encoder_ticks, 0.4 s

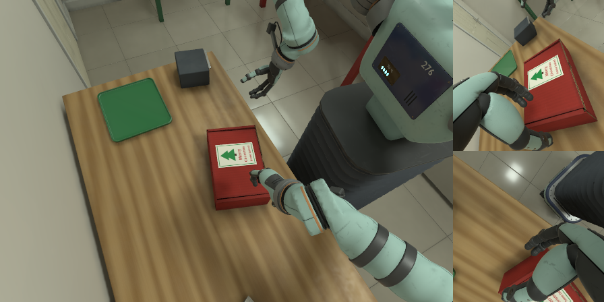R joints 95 68 -101 144 -150 84 83, 386 -186 171, 88 -2 -47, -47 3 -88, 60, tips 12 3 104, 18 76 106, 3 76 105. L joints 68 67 -63 110 115 -61 -4, 453 142 182, 0 0 -100, -30 95 0, 50, tips 12 -8 104, 18 -71 105, 4 -71 105. Torso joints 301. Base. Camera 628 311 759, -17 -45 -87, -96 28 5
3129,2820,900,3686,341,3002,2993,60,12,3,104,18,76,106,3,76,105,2823,2810,1332,3298,3354,1354,2005,50,12,-8,104,18,-71,105,4,-71,105,301,0,0,2048

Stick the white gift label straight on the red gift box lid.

done
